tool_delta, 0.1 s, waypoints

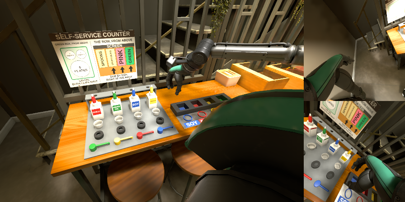R 101 309 510, -2 100 1, -40 -2 92, 40, tips 15 19 124, 24 74 126, 6 74 125, -10 40 66, -21 39 60. L -492 -13 -126, 0 100 0, 71 0 -71, 96, tips 15 12 123, 21 -106 124, 4 -106 125, -13 -107 122, -28 -104 102. Base. Head -45 36. Camera 524, 0 59 80, 100 -1 0

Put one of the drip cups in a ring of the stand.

R502499499500501500499t500500500i500500500m499500500r500500499l500500500 L498500501500500500500 B500501500 E501500
